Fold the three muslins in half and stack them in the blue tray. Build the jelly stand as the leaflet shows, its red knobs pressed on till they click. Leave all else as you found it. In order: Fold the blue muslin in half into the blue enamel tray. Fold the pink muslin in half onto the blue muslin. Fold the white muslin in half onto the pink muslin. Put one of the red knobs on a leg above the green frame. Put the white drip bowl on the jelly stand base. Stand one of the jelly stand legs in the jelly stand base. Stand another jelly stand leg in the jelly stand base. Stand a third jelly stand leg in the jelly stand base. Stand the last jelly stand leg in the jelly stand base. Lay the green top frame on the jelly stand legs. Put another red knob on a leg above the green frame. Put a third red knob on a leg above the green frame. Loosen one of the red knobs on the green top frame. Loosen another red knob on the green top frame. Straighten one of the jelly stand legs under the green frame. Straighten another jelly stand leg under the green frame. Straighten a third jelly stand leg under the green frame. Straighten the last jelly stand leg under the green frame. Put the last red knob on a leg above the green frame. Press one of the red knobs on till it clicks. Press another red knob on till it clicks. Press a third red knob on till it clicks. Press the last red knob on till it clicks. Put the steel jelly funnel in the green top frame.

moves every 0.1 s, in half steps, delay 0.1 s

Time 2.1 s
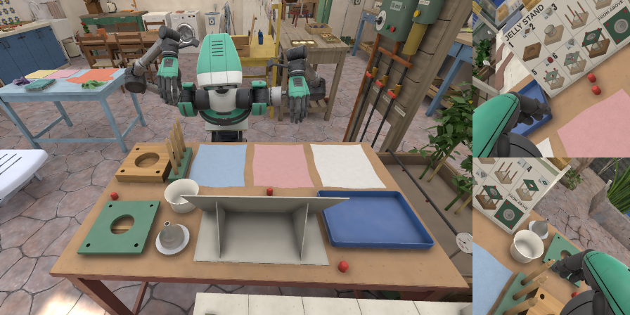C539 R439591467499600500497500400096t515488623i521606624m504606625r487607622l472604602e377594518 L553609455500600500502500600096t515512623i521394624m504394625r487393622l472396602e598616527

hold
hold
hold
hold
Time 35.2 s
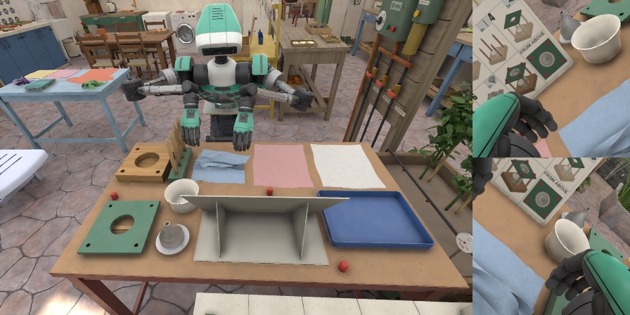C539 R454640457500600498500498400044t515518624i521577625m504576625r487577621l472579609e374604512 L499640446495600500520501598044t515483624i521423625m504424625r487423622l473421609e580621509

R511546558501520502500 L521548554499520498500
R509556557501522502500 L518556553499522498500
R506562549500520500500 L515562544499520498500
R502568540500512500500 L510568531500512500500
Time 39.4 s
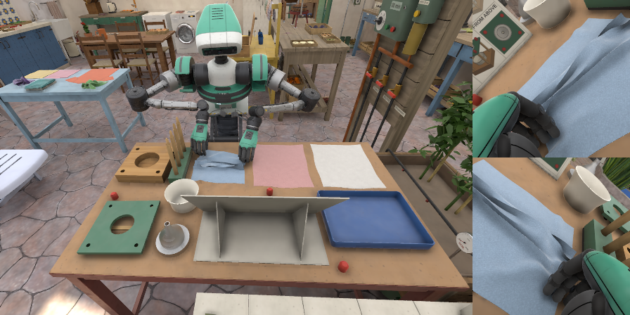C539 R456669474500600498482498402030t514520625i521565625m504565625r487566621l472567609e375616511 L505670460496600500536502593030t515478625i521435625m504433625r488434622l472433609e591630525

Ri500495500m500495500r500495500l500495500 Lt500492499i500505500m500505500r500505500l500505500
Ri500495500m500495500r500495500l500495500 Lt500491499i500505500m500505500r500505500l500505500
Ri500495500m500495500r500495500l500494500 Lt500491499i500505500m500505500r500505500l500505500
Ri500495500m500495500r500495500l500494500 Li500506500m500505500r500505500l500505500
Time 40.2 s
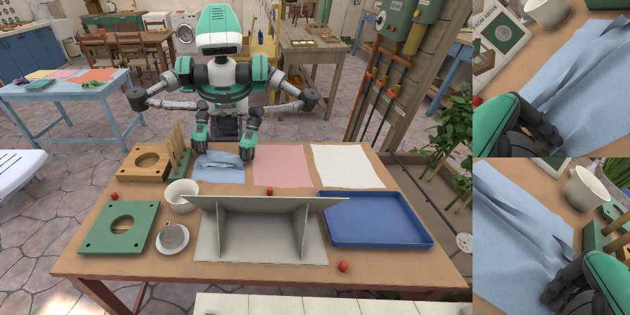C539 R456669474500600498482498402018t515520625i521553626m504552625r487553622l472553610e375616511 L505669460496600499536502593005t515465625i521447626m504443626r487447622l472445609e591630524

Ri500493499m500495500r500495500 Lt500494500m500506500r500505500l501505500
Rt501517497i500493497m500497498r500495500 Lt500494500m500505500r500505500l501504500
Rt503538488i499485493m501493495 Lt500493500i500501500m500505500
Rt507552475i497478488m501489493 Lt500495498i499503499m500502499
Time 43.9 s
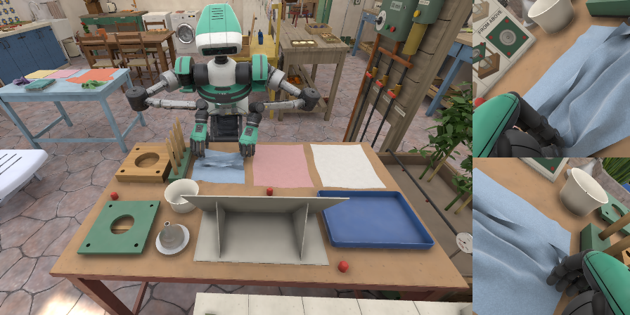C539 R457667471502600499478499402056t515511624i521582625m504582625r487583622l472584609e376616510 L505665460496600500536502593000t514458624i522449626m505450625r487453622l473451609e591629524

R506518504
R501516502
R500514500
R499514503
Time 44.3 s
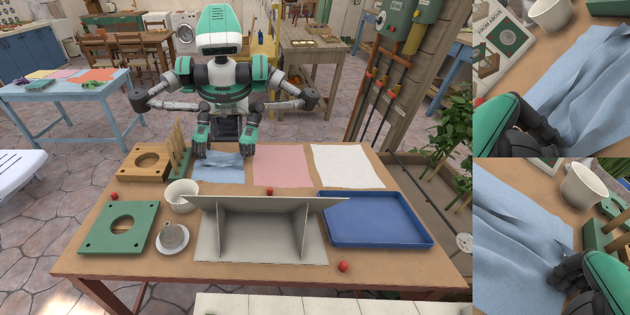C539 R458670471503600498475499403057t515510624i521582625m504582625r487583622l472584609e378617509 L505665460496600500536502593000t514458624i522449626m505450625r487453622l473451609e591629524

Rt500501500
Rm501501501
Rt500501500
hold
Rm501501502
R500514500t500506500i500495500m500496501r500495500l500494500
hold
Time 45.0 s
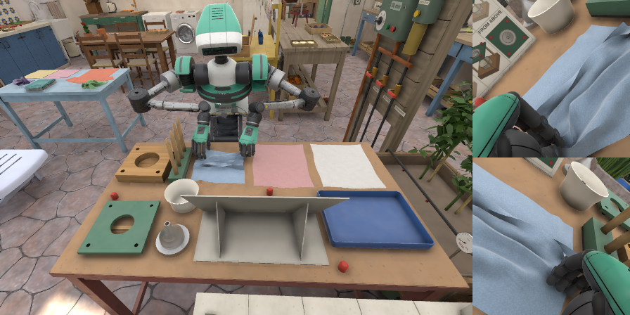C539 R458670471502600498475499403056t515510624i521581625m504582625r487582622l472583609e378617509 L505665460496600500536502593000t514458624i522449626m505450625r487453622l473451609e591629524

Ri500495500m500496501r500495500l500495500 L499500498
Rt500501500i500495500m500500501r500495500l500495500
Ri500495500r500495500l500495500
R499516503i500495500r500495500l500495500
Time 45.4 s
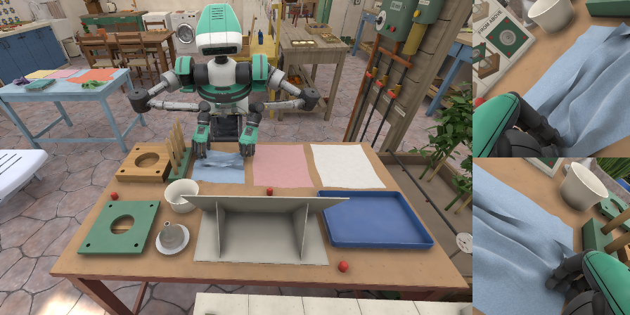C539 R458670471502600498475499403053t515510624i521575625m503581625r488575622l472575609e378617509 L505665460496600500536502593000t514458624i522449626m505450625r487453622l473451609e591629524

Ri500495500r500495500l500495500
Ri500495500r500495500l500495500
Ri500494500r500495500l500495500
Rt501511500i500494499m501498500r500501500l500503500
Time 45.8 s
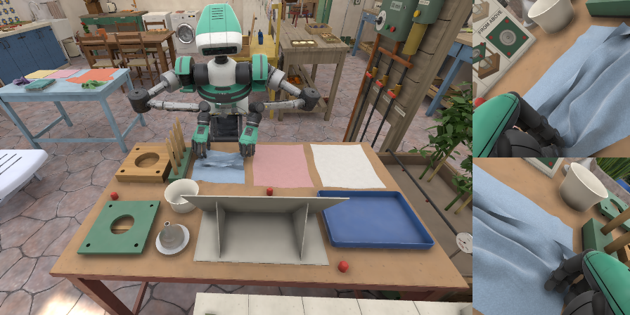C539 R458670471502600498475498403053t515509624i521573626m503580625r488569622l472569609e378617509 L505665460496600500536502593000t514458624i522449626m505450625r487453622l473451609e591629524

Rt502533494i500483496m501492499
Rt505551483i499473491m501486497l500504500
Rt506555477i499473489m500483496r500499500l500499500
Rt504534482i499481492m500481496r500493500l500493500
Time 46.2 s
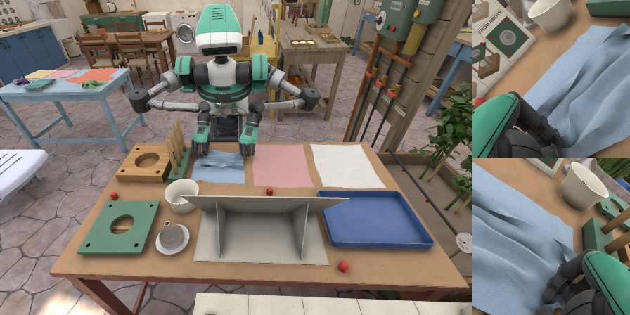C539 R458670471502600498475498403002t517548615i520555621m504575623r488571622l472573609e378617509 L505665460496600500536502593000t514458624i522449626m505450625r487453622l473451609e591629524

Rt503519490i500482493m500483497r500492500l501492500
Rt503518491i498479492m500488499r501492498l501492500
Rt504520488i496478491m500492500l500492500
Rt505522486i497476489m500493499l500492500
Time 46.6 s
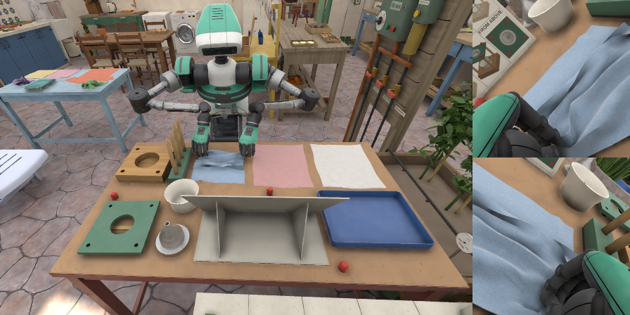C539 R458670471502600497475498403000t515552615i523554623m504557621r488563620l472562609e378617509 L505665460496600500536502593000t514458624i522449626m505450625r487453622l473451609e591629524

R500510506t506523485i496474488m500493498r500496499l500493500
Ri497473488m501492498l500495500
Rt507525484i497473487m501492498l500496500
Rt501488508i499505501m500502504r499501502l500496500
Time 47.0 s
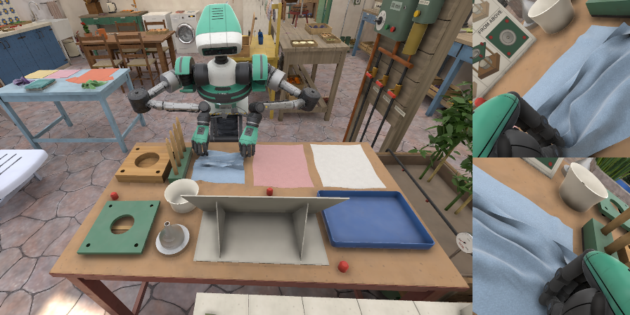C539 R458670471503600497475498403000t514552617i522552625m504554622r488560619l472555609e378617509 L505665460496600500536502593000t514458624i522449626m505450625r487453622l473451609e591629524

Rt501483507i500508500m500505503r499500502l500500501
R500506504t501478506i500514500m500510502r500505502l500511500
R499498503t501476504i500521500m500514501r500510501l500519500
R498490501t500475501i499527499m500524501r500515500l499520500
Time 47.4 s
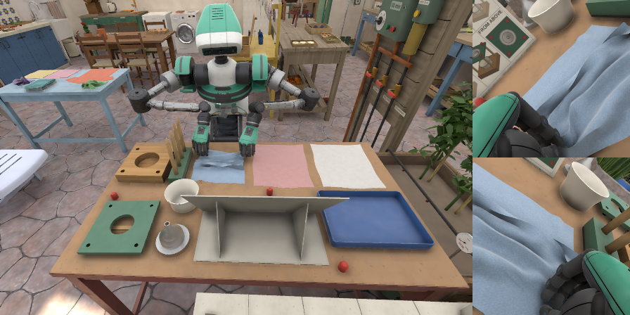C539 R458670471502600498475499403015t515534624i521566625m504562624r488565622l472563610e378617509 L505665460496600500536502593000t514458624i522449626m505450625r487453622l473451609e591629524

R498486501t500471500i499521499m500528499r500516500l502516500
R499484498t500477499i500514500m500521499r500518500l501519499
R499488498t500489500i500505501m500508500r500512500
R501494497t500498500i500501501m500500501
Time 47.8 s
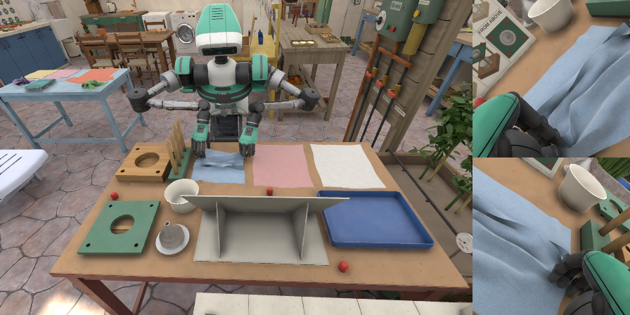C539 R458667471502600499476499403069t515505624i521588624m504590624r487586622l472588609e378616509 L505665460496600500536502593000t514458624i522449626m505450625r487453622l473451609e591629524

R501496497
hold
R499498498
R499500498
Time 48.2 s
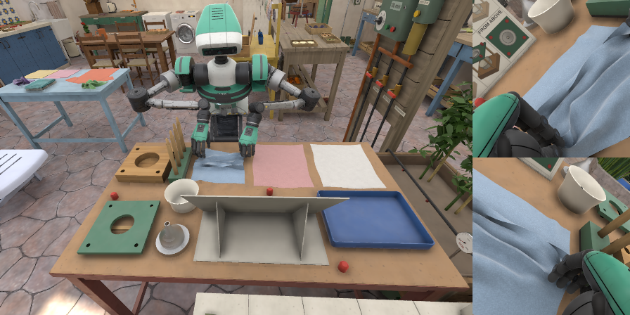C539 R458667471502600499476500403067t515506624i521587625m504588625r487588622l472590609e378616509 L505665460496600500536502593000t514458624i522449626m505450625r487453622l473451609e591629524

hold
R499502498
hold
hold
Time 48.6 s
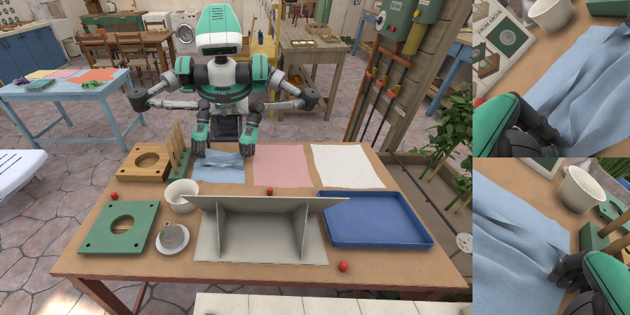C539 R458667470502600499476500403067t515506624i521587625m504588625r487588622l472590609e378616509 L505665460496600500536502593000t514458624i522449626m505450625r487453622l473451609e591629524

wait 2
R501506502
R501512504
R501514502
R501512502
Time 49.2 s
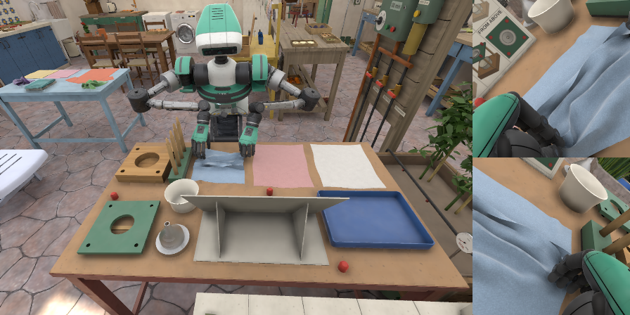C539 R458669471502600499476500403067t515506624i521587625m504588625r487588622l472590609e378616509 L505665460496600500536502593000t514458624i522449626m505450625r487453622l473451609e591629524

R500508500
R500504500498500501500
R500504500
hold
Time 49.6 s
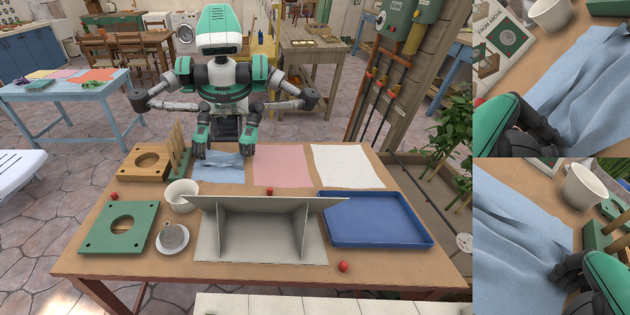C539 R458670471502600498475498403067t515506624i521587625m504587625r487588622l472590609e378617509 L505665460496600500536502593000t514458624i522449626m505450625r487453622l473451609e591629524

hold
Rt500507500i500494500m500495500r500495500l500495500
hold
Ri500494500r500495500l500495500
Rt500506500i500495500m500495500r500495500l500495500
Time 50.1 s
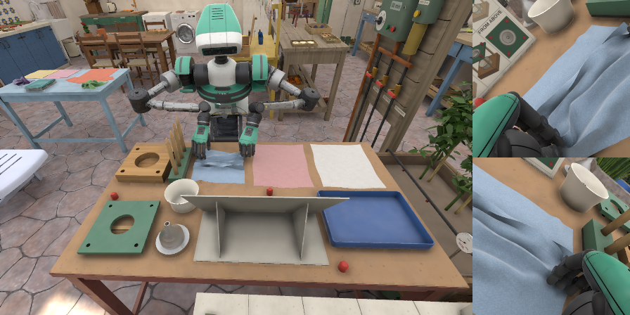C539 R458670471502600498475498403060t515509624i521582625m504585625r487583622l472584609e378617509 L505665460496600500536502593000t514458624i522449626m505450625r487453622l473451609e591629524

Ri500495500m500495500r500495500l500495500
Rt500506500i500495500r500495500l500495500
Ri500495500m500495500r500495500l500495500
Rt500505500i500496500r500495500l500495500
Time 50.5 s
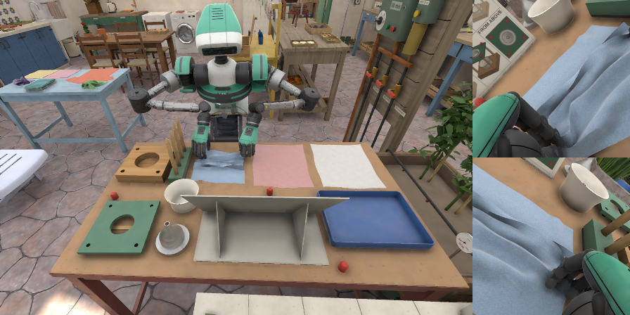C539 R458670471502600498476498403053t515511624i521575625m504583625r487576622l472577609e378617509 L505665460496600500536502593000t514458624i522449626m505450625r487453622l473451609e591629524

Rt500505500i500496500m500495500r500495500l500495500
Rt500506500i500496500r500495500l500495500
Ri500496500m500495500r500495500l500495500
Rt500506500i500496500m500495500r500495500l500495500
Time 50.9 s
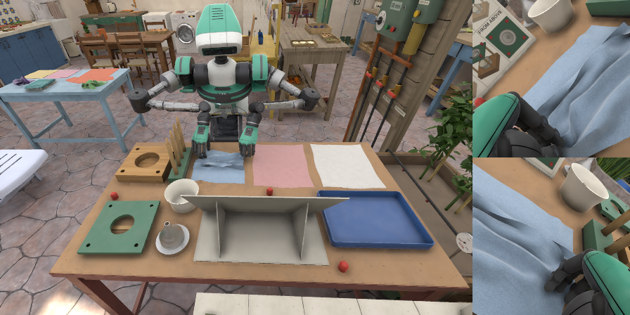C539 R458669471502600498476499403047t515513624i521570625m504580625r488570622l472571609e378617509 L505665460496600500536502593000t514458624i522449626m505450625r487453622l473451609e591629524

Ri500496500m500495500r500495500l500495500
Rt500506500i500496500m500495500r500495500l500495500
Rt500506500i500496500m500495500r500495500l500495500
Rt500507500i500496500m500495500r500495500l500495500
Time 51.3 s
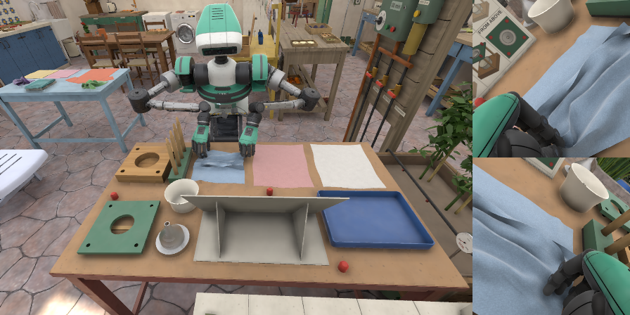C539 R458669471502600498476499403041t514515625i521565625m504577625r488564622l472565609e378617509 L505665460496600500536502593000t514458624i522449626m505450625r487453622l473451609e591629524

Rt501507500i500496500m500495500r500495500l500495500
Rt501508500i500496500m500495500r500494500l500495500
Rt501503500i500496500m500495500r500494500l501495500
Ri500496500m500494499r500494500l501495500
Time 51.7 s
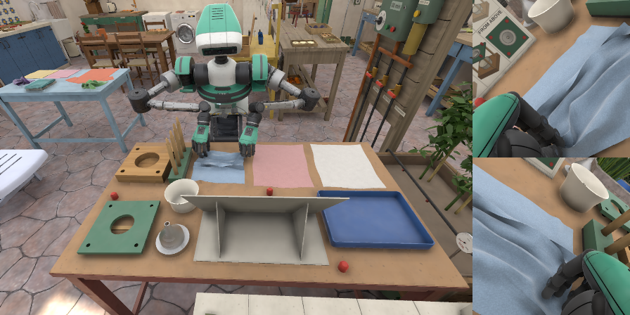C539 R458669471502600498476499403035t515517625i521561625m504573626r487558622l472559609e378617509 L505665460496600500536502593000t514458624i522449626m505450625r487453622l473451609e591629524

Ri500496500r500494500l500495500
Ri500496500m500495500r500494500l500495500
Ri500495500m500496500r500494500l500495500
Ri500495500m500496500l500495500
